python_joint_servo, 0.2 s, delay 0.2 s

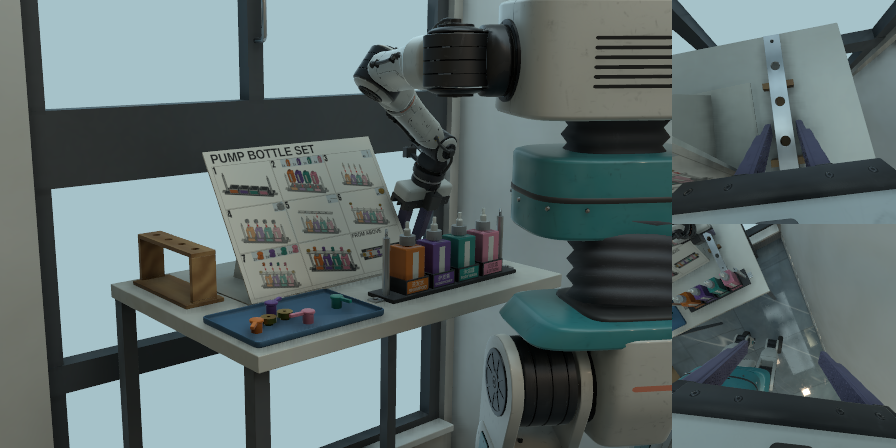R joints 150 47 -111 115 -45 97 -117, 315 -199 421, 0 0 -100, 0 -100 0, 128. L joints 87 12 -125 57 -98 54 86, 651 188 21, 33 20 -92, 50 -86 0, 43. Torso joints 395. Base. Camera -1168 563 465, 97 -12 -21, -12 -99 0
right.servo_j([2.610, 0.827, -1.936, 2.014, -0.783, 1.692, -2.036])
right.gripper.move(0.128)
left.servo_j([1.515, 0.216, -2.185, 0.998, -1.716, 0.941, 1.500])
left.gripper.move(0.043)
torso.move(0.395)
base.move(0.000, 0.000, 0.000)

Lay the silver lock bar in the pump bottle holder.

left.servo_j([1.512, 0.215, -2.186, 0.996, -1.718, 0.939, 1.501])
left.gripper.move(0.003)
